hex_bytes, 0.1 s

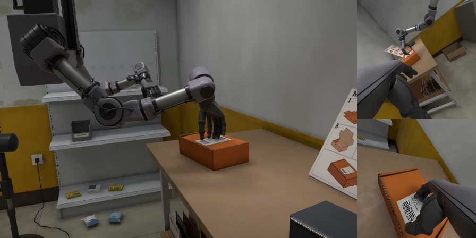R 91 291 1057, -11 98 -18, 50 21 84, 63, tips 15 9 125, 24 87 125, 5 88 125, -14 85 122, -36 85 110. L -167 234 1555, 8 98 -16, -44 18 88, 96, tips 15 12 123, 26 -104 125, 5 -106 125, -16 -106 122, -40 -102 103. Base. Camera 387, -1 21 98, 100 5 0

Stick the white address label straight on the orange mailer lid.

8067F38037E38028074E18008008008008008008007F0806800800800800800800800800800800800800005800800800800800800800800800800800800800800800800800800
